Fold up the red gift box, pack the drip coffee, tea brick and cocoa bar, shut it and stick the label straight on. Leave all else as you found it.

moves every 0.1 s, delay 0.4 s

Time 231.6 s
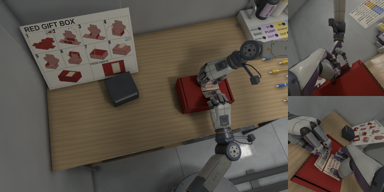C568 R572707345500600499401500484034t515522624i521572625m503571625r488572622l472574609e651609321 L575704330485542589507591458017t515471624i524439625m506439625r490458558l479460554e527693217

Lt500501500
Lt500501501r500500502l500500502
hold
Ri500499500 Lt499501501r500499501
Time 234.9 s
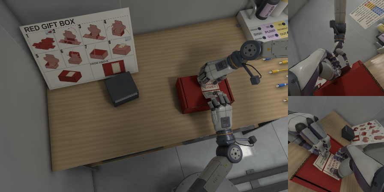C568 R572707345500600499401500484034t515523625i521572625m504571625r488572622l472574609e651609321 L575703328485543589507591458017t515469624i524437625m506437625r490460566l479461559e527693215

L488484480
L472476477
R501505500m500505503 L458472485t500506500i500494500m500493500
R501500499 L447474494497501499500t500518500i500482500m500482500
R502495497 L443477498494501499500t500526500i500476500m500478501
R503494486 L440480500492502499500t500521500i500480500m500480500
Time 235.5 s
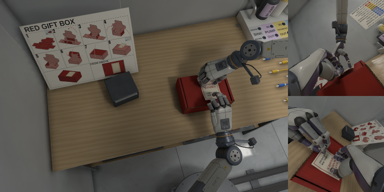C568 R572707345500600499401500484034t515523625i521572625m504572625r488572622l472574609e651609321 L572699323485543589507590458017t515469624i524437625m506437625r490460566l479461559e522692209

R504496477 L440481499491503499500e449476488
R504501477m500497498 L439482500491503499500e445470492
R502507487m500495498 L441483500491503499500e444464495
R501509496m500496498 L445485501491503499500
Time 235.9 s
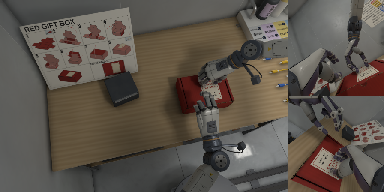C568 R572706345501600498401500484036t515522625i521572625m504575628r488572622l472574609e652607321 L553690321486547587507588453055t515488625i524418626m506419626r490460566l479461559e507687202

R500510500 L452487501492503499500
R501506500 L461489501493502499500
L471492501495501499500
R502499499 L483495502
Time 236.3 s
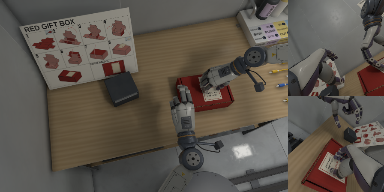C568 R573707338501600498401500484035t515522625i521572625m504573626r488572622l472574609e653606321 L531684321491557581506582443070t515496624i524411625m506411625r490460566l479461559e486675200

R502494497
R503492488m501500500
R504494479
R504501479
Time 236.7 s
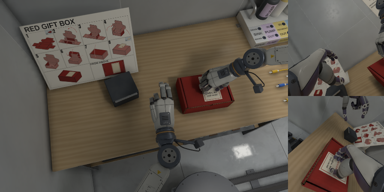C568 R573707338500600499401500484035t515522625i521572625m504571625r488572622l472574609e653606321 L518680321494564577505577436070t515496624i524411625m506411625r490460566l479461559e475664199

R502507487
R501511496 L500501500
R500510500m499500500
R500506501
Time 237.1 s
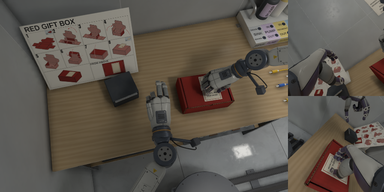C568 R574705334501600498401500484035t515522625i521572625m504571625r488572622l472574609e654602321 L517680321494564576505577436070t515496624i524411625m506411625r490460566l479461559e475664199

hold
Rt500501500
Rm500501501
hold
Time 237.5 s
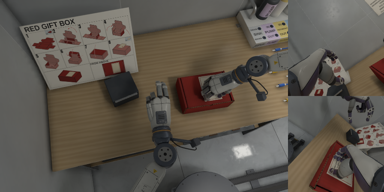C568 R574708331501600498401500484035t515522625i521572625m504571625r488572622l472574609e654603321 L517680321493564577505577436070t515496624i524411625m506411625r490460566l479461559e475664199

Rt500502499
hold
R501501500
R501493500
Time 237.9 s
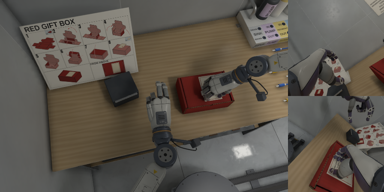C568 R574708330501600499401500484035t515521625i521572625m504571625r488572622l472574609e654603321 L517680321493564577505577436070t515496624i524411625m506411625r490460566l479461559e475664199

R507481503m500502502
R518468508t500499501m500501501
R530462511500502501500t500487501i500512500m500512500r500512500l500512500
R537462514500505502500t500481500i500518500m500515499r500518500l500515500
R539468515501510504500m500515499r500514500
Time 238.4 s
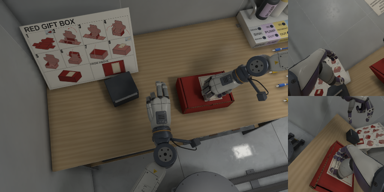C568 R575705331501600498401500484033t515523624i521571625m504572626r488572622l472574609e655601321 L517680321493564576505577436070t515496624i524411625m506411625r490460566l479461559e475664199

R539474517501515506500r500508500l501505499
R539479516501519507500t500497500l500503499
R540480516501520508500
R541482516501520508500
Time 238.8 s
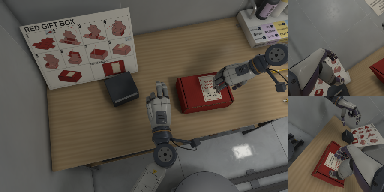C568 R585693335499600499401499488059t515510625i521585626m504584626r488585622l472587610e664593318 L517680321494564577505577436070t515496624i524411625m506411625r490460566l479461559e475664199

R540483516501519508500
R536485515501518507500
R530487513501515506500
R520491508501510504500
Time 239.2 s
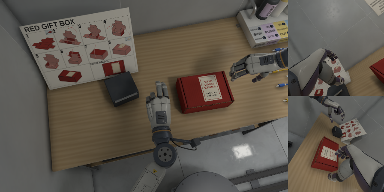C568 R602684341488599503402488514070t515504624i521589625m504589625r487590622l473591609e688588309 L517680321494564577505577436070t515496624i524411625m506411625r490460566l479461559e475664199

hold
R502499501500502500500
hold
R500500500
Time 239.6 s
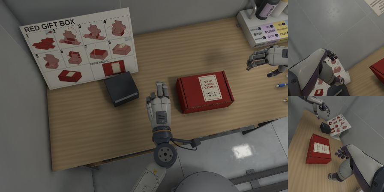C568 R613679346481598507408480533070t515504624i521589625m504589625r487590622l472591609e700588301 L517680321494564577505577436070t515496624i524411625m506411625r490460566l479461559e475664199

hold
hold
hold
hold
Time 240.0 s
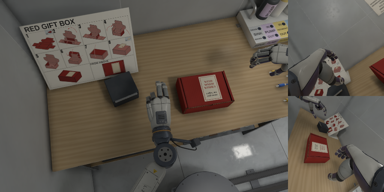C568 R614678347481598507409479535070t515505624i521589625m504589625r487590622l472591609e701588300 L517680321493564576505577436070t515496624i524411625m506411625r490460566l479461559e475664199

hold
hold
hold
hold
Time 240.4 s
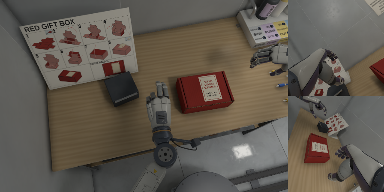C568 R614678346481598507409479535070t515505624i521589625m504589625r487590622l472591609e701588300 L517680321493564577505577436070t515496624i524411625m506411625r490460566l479461559e475664199

hold
hold
hold
hold
